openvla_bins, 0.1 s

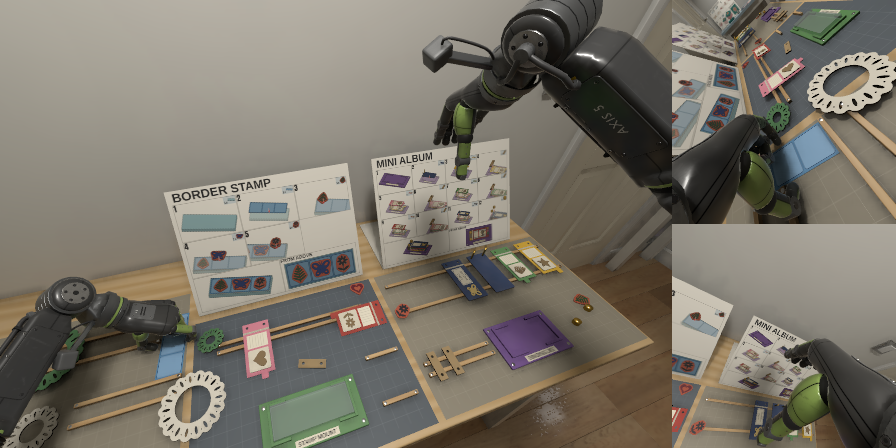R 196 -120 497, 0 74 67, -1 -67 74, 96, tips 15 -12 123, 21 106 124, 4 106 125, -13 107 122, -28 104 102. L -363 267 643, 0 74 67, -97 17 -19, 37, tips 16 -11 113, 15 -82 114, 6 -43 74, -10 -40 66, -21 -39 60. Base. Camera 633, 0 -74 -67

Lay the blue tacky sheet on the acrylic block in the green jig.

128 128 128 128 128 128 255 128 128 128 128 128 128 128 128 128 128 128 128 128 128 128 128 129 129 128 128 128 96 128 127 127 128 130 127 128 128 128 128 128 128 128 128 128 128 128 128
